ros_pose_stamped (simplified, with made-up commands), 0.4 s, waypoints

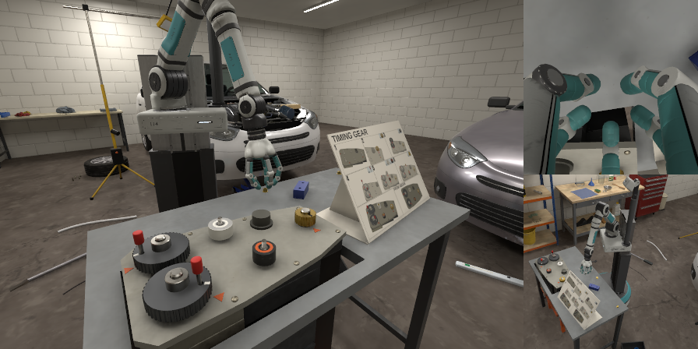R 368 325 83, 14 12 -98, 61 77 18, 43, tips 0 -30 146, 27 -9 146, 17 24 147, -17 24 146, -28 -9 146. Base. Camera 1139 197 385, -93 14 -33, 16 99 -2
pose: {position: {x: 0.3679, y: 0.3252, z: 0.0831}, orientation: {x: 0.328, y: 0.940, z: 0.082, w: 0.045}}
gripper: {position: 0.0428}
thumb: {thumb_x: 0.0000, thumb_y: -0.0296, thumb_z: 0.1464}
index: {index_x: 0.0275, index_y: -0.0090, index_z: 0.1465}
middle: {middle_x: 0.0169, middle_y: 0.0237, middle_z: 0.1465}
ring: {ring_x: -0.0172, ring_y: 0.0238, ring_z: 0.1464}
little: {little_x: -0.0277, little_y: -0.0089, little_z: 0.1463}
base: {forward: 0.0000, left: 0.0000, turn_left: 0.000}

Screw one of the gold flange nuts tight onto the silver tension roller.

pose: {position: {x: 0.2470, y: 0.3463, z: 0.0476}, orientation: {x: 0.328, y: 0.945, z: 0.002, w: 0.002}}
gripper: {position: 0.0440}
thumb: {thumb_x: 0.0000, thumb_y: -0.0299, thumb_z: 0.1466}
index: {index_x: 0.0283, index_y: -0.0091, index_z: 0.1467}
middle: {middle_x: 0.0174, middle_y: 0.0244, middle_z: 0.1467}
ring: {ring_x: -0.0176, ring_y: 0.0246, ring_z: 0.1466}
little: {little_x: -0.0286, little_y: -0.0090, little_z: 0.1466}
base: {forward: 0.0000, left: 0.0001, turn_left: 0.000}
